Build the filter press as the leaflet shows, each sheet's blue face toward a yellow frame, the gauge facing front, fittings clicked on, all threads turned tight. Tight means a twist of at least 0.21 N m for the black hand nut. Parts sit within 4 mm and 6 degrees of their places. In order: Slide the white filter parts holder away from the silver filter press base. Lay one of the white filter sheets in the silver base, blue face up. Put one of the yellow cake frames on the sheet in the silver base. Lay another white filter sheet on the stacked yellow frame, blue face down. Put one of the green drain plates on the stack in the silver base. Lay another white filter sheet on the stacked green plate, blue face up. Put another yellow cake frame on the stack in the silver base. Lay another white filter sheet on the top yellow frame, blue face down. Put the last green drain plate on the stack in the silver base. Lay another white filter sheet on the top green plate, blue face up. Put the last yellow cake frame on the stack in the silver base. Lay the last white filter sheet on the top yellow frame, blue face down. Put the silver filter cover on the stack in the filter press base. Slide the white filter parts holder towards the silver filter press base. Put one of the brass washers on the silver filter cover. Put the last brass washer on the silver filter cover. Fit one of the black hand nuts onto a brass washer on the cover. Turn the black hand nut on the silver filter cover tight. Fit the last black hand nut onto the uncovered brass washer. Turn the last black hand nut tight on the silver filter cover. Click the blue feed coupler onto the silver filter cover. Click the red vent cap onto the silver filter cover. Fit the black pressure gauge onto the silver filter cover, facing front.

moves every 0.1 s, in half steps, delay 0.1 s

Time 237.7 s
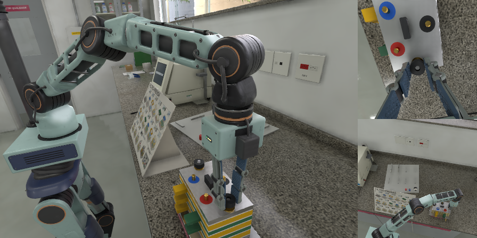C524 R521579327500600500592500539028e455501384

hold
R500500500500506500500
R500500500500548500500
R500500500500594500500
R500502500500612502500
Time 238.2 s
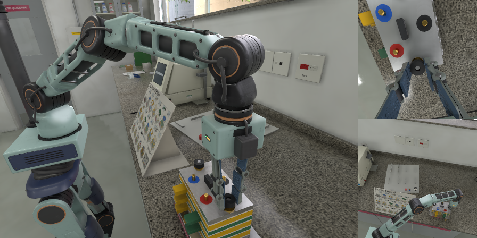C524 R521579327500600500597500524028e455501384

R500502500500616502500
R498502500500614502500
R498502502500616502500e512508514
R498502502500616502500
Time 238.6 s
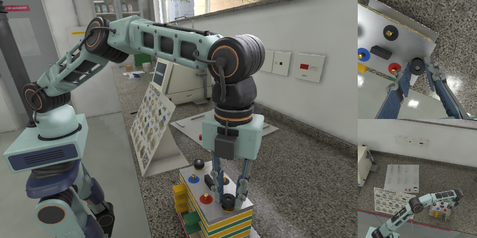C524 R522579327501600500581499442028e456502386

R498502502501616504500
R498502502501618504500
R495502503502618502500e512512512
R495502503502616502500
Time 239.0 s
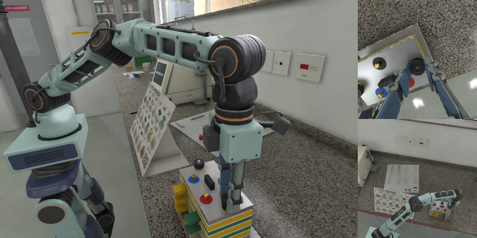C524 R522579327501600499506499400028e459504388

R495502503502618502500
R495504505502616502500
R497504506502618502500
R497504506502616502500
